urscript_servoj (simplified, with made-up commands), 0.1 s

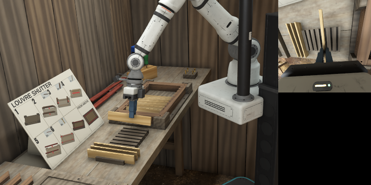R joints -76 37 106 22 27 24, 160 557 108, -12 23 -97, 54 -80 -26, 7. Torso joints 529. Base. Camera -1087 1289 769, 79 -49 -36, -55 -83 -7
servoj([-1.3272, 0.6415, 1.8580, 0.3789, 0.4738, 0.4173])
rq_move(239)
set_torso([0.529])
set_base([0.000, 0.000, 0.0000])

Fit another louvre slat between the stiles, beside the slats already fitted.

servoj([-1.2053, 0.5778, 2.0178, 0.7127, 0.4036, -0.0224])
rq_move(255)
set_base([0.000, 0.000, -0.0006])
